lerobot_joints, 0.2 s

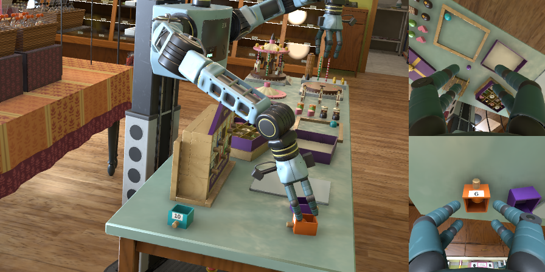R joints 90 55 -116 53 -57 49 50, 621 -456 63, 38 19 -90, -44 90 0, 50, tips 19 -33 131, 19 33 131, -19 33 131, -19 -32 131. L joints 134 62 -112 107 -66 101 -6, 423 278 318, 1 0 -100, 64 -77 0, 54, tips 19 36 131, 19 -35 131, -19 -35 131, -19 36 131. Torso joints 733. Base. Camera 900 -1552 582, -43 84 -32, 87 48 9
{"right_j1.pos": 90.3, "right_j2.pos": 54.7, "right_j3.pos": -115.7, "right_j4.pos": 52.6, "right_j5.pos": -56.6, "right_j6.pos": 49.5, "right_j7.pos": 49.9, "right_grip.pos": 45, "right_thumb_x.pos": 18.6, "right_thumb_y.pos": -33.2, "right_thumb_z.pos": 130.9, "right_index_x.pos": 18.6, "right_index_y.pos": 32.8, "right_index_z.pos": 130.8, "right_middle_x.pos": -18.6, "right_middle_y.pos": 32.6, "right_middle_z.pos": 130.8, "right_ring_x.pos": -18.6, "right_ring_y.pos": -32.3, "right_ring_z.pos": 131.0, "left_j1.pos": 134.0, "left_j2.pos": 61.7, "left_j3.pos": -111.7, "left_j4.pos": 107.1, "left_j5.pos": -66.1, "left_j6.pos": 100.8, "left_j7.pos": -6.5, "left_grip.pos": 49, "left_thumb_x.pos": 18.6, "left_thumb_y.pos": 35.6, "left_thumb_z.pos": 131.2, "left_index_x.pos": 18.6, "left_index_y.pos": -35.1, "left_index_z.pos": 131.2, "left_middle_x.pos": -18.6, "left_middle_y.pos": -35.0, "left_middle_z.pos": 131.2, "left_ring_x.pos": -18.6, "left_ring_y.pos": 35.5, "left_ring_z.pos": 131.0, "t1.pos": 732.8, "forward.pos": 0.0, "left.pos": 0.0, "turn_left.pos": 0.0}

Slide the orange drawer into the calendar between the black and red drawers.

{"right_j1.pos": 91.6, "right_j2.pos": 51.4, "right_j3.pos": -118.4, "right_j4.pos": 49.3, "right_j5.pos": -59.4, "right_j6.pos": 55.2, "right_j7.pos": 53.3, "right_grip.pos": 45, "right_thumb_x.pos": 18.6, "right_thumb_y.pos": -34.0, "right_thumb_z.pos": 131.0, "right_index_x.pos": 18.6, "right_index_y.pos": 33.1, "right_index_z.pos": 130.8, "right_middle_x.pos": -18.6, "right_middle_y.pos": 32.9, "right_middle_z.pos": 130.7, "right_ring_x.pos": -18.6, "right_ring_y.pos": -32.1, "right_ring_z.pos": 131.1, "left_j1.pos": 134.1, "left_j2.pos": 61.7, "left_j3.pos": -111.6, "left_j4.pos": 107.2, "left_j5.pos": -66.0, "left_j6.pos": 100.9, "left_j7.pos": -6.4, "left_grip.pos": 49, "left_thumb_x.pos": 18.6, "left_thumb_y.pos": 35.6, "left_thumb_z.pos": 131.2, "left_index_x.pos": 18.6, "left_index_y.pos": -35.0, "left_index_z.pos": 131.3, "left_middle_x.pos": -18.6, "left_middle_y.pos": -35.8, "left_middle_z.pos": 131.3, "left_ring_x.pos": -18.6, "left_ring_y.pos": 35.8, "left_ring_z.pos": 131.0, "t1.pos": 732.8, "forward.pos": 0.0, "left.pos": 0.0, "turn_left.pos": 0.0}
